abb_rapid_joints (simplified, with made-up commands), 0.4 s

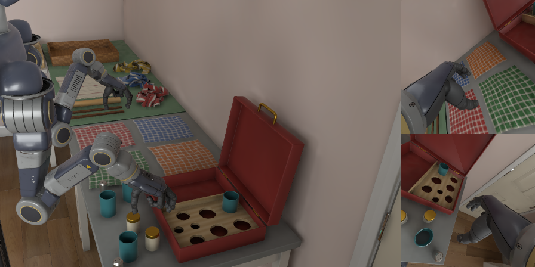R joints 103 -5 -72 133 9 -96 -19, 358 -306 233, 1 0 -100, 99 -17 1, 77, tips 15 1 125, 24 93 126, 6 93 125, -10 40 66, -21 39 60. L joints 13 18 22 122 15 -107 -27, 406 327 263, 0 0 -100, -100 0 0, 69, tips 14 -5 124, 24 -88 126, 7 -89 125, -10 -40 66, -21 -39 60. Torso joints 684. Base. Camera 95 -1173 952, 37 80 -47, 92 -39 5
T_ROB_R: MoveAbsJ [103.4,-4.6,-71.9,133.0,9.5,-96.4,-19.0], v10, fine, tool0;
T_ROB_R: g_MoveTo 76.9;
T_ROB_R: Set_thumb [15.0,1.0,124.6];
T_ROB_R: Set_index [23.6,93.0,125.6];
T_ROB_R: Set_middle [5.8,93.0,125.3];
T_ROB_R: Set_ring [-10.0,39.8,66.1];
T_ROB_R: Set_little [-21.3,38.9,59.9];
T_ROB_L: MoveAbsJ [13.1,17.7,21.5,122.1,14.8,-107.0,-26.9], v10, fine, tool0;
T_ROB_L: g_MoveTo 68.8;
T_ROB_L: Set_thumb [14.4,-4.8,124.2];
T_ROB_L: Set_index [24.1,-88.3,125.8];
T_ROB_L: Set_middle [6.6,-88.8,125.4];
T_ROB_L: Set_ring [-10.2,-40.1,66.0];
T_ROB_L: Set_little [-21.2,-39.2,59.6];
Set_torso [684.3];
Set_base [0.0,0.0,0.0];

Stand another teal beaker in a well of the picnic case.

T_ROB_R: MoveAbsJ [86.3,-27.2,-51.8,135.6,-3.0,-84.1,-31.0], v300, fine, tool0;
T_ROB_R: g_MoveTo 77.3;
T_ROB_R: Set_thumb [15.1,1.4,124.3];
T_ROB_R: Set_index [23.7,93.0,125.5];
T_ROB_R: Set_middle [5.8,93.2,125.3];
T_ROB_R: Set_ring [-10.7,40.0,66.1];
T_ROB_R: Set_little [-20.9,38.3,59.6];
T_ROB_L: MoveAbsJ [13.2,17.8,21.6,122.2,15.0,-107.2,-27.0], v10, fine, tool0;
T_ROB_L: Set_index [24.1,-88.2,125.8];
T_ROB_L: Set_middle [6.5,-89.0,125.4];
T_ROB_L: Set_ring [-10.2,-40.0,66.0];
T_ROB_L: Set_little [-21.4,-39.2,59.3];
